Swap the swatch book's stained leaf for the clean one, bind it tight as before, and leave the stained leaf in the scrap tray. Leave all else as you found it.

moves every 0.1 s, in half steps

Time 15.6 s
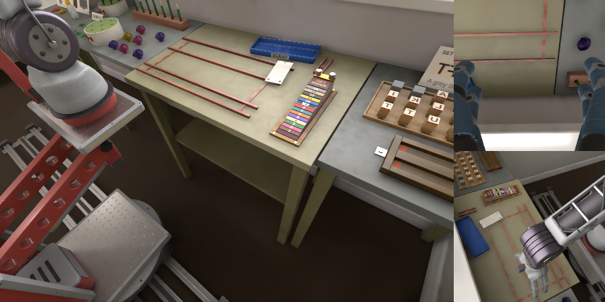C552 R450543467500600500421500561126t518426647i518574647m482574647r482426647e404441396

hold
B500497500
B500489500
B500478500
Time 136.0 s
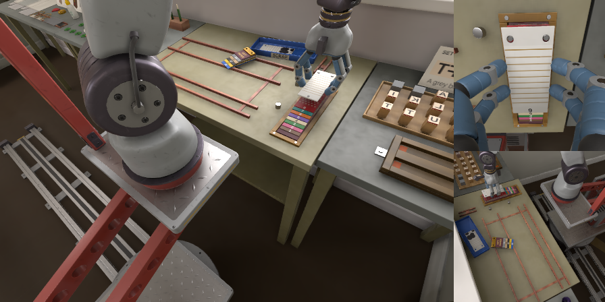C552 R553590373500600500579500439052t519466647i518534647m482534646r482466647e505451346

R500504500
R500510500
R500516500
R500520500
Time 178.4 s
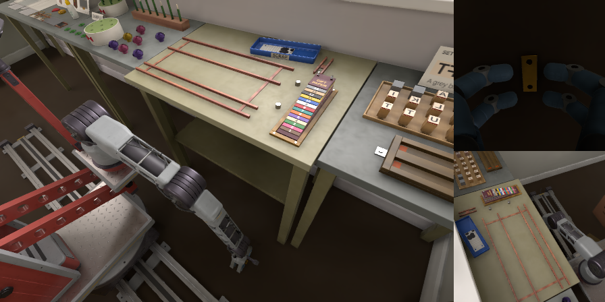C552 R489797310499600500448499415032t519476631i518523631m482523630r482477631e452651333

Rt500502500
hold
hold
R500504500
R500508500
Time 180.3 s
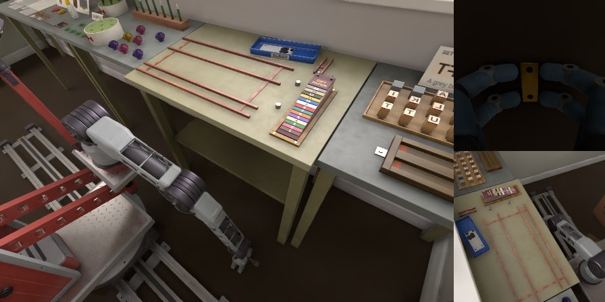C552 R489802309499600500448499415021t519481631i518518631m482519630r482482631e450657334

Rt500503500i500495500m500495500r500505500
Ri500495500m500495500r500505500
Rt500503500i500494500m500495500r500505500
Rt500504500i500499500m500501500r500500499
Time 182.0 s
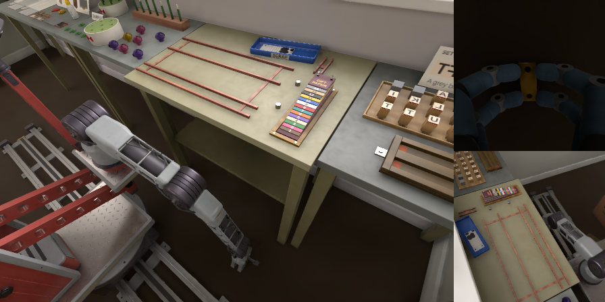C552 R489797309499600500448499415014t519484630i518514631m482515631r482485631e452651333

R500492500
hold
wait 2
R500498500i500495498r500507497
R502494501501500498500
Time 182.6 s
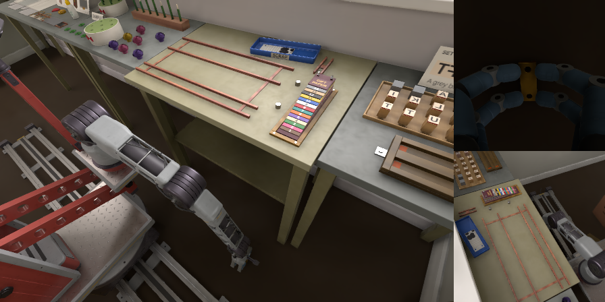C552 R489796309499600500448499415014t519484630i518514631m482515631r482485631e452650333

R502484501e503484499
R502476501e503474502
R502468501e504468505
R499462502e504462505
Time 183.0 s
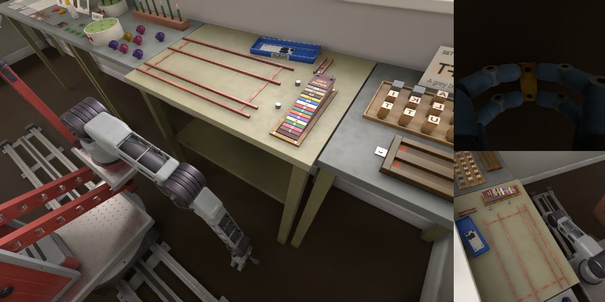C552 R489792310500600500448500415014t519484630i518514631m482515631r482485631e452645333

R500452500e504452505
R500448500e505448503
R500442500e506440501
R500444500e506444501
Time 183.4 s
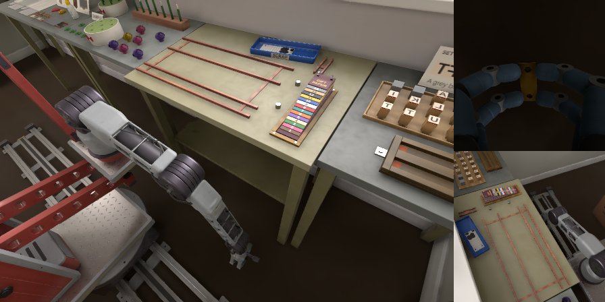C552 R489780310500600500448500415014t519484630i518514631m482515631r482485631e454634334

R500452500e503452502
R500456500e503458504
R498456499e501458503
R499452497e502452501
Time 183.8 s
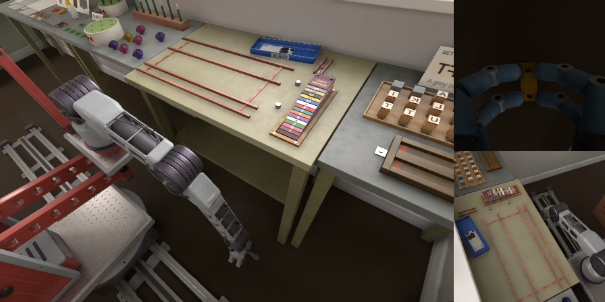C552 R489770310500600500448500415014t519484630i518514631m482515631r482485631e454624334

R501454498e502456501
R500454500e502454501
R500458500e501458503
R498456499e502456501
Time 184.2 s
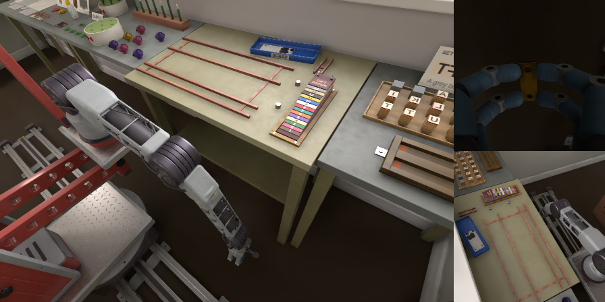C552 R489761310500600500448500415014t519484630i518514631m482515631r482485631e454614334

R498458499e502456501
R500462500e502462501
R500466500e501466503
R500464500e499464502
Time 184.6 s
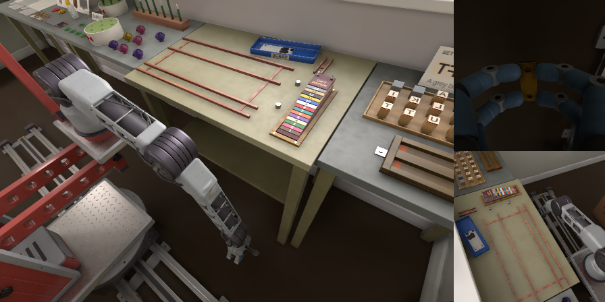C552 R489753310500600500448500415014t519484630i518514631m482515631r482485631e454606334

R501458498e500458500
R501460498e500460500
R498462499e500462500
R498462499e499462502
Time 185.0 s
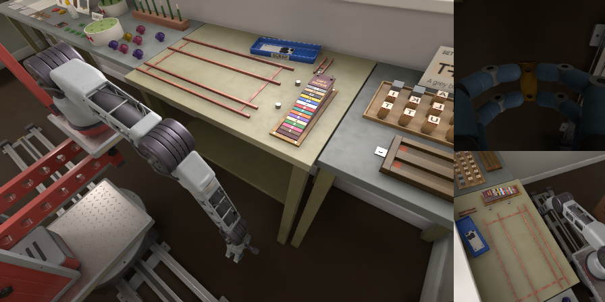C552 R489745309500600500448500415014t519484630i518514631m482515631r482485631e454598334

R500456500e500456500
R500458500e500458500
R500460500e500458500
R500462500e500462500
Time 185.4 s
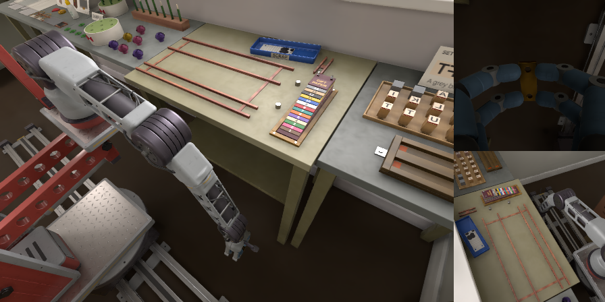C552 R489736309500600500448500415014t519484630i518514631m482515631r482485631e454590334

R500462500e500462500
R500464500e498466499
R500462500e498462499
R500460500e498462499
